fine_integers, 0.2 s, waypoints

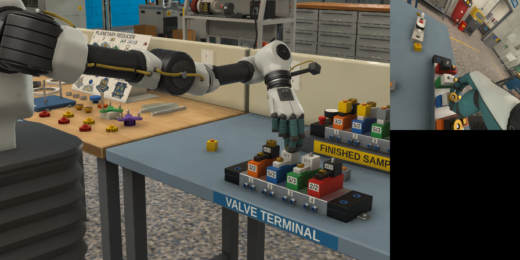R 601 -328 112, 0 0 -100, -54 -84 0, 17, tips 13 31 124, 24 62 125, 7 63 125, -10 43 56, -22 42 51. Base. Camera -461 -1141 513, 65 71 -26, 73 -68 -1
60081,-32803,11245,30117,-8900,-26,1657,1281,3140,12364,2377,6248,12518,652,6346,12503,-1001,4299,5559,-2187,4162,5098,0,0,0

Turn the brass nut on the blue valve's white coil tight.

60123,-32810,11236,30237,-8509,-48,211,1681,3940,12164,2277,5848,12418,652,5846,12403,-1011,4321,5518,-2122,4078,5172,5,19,-1
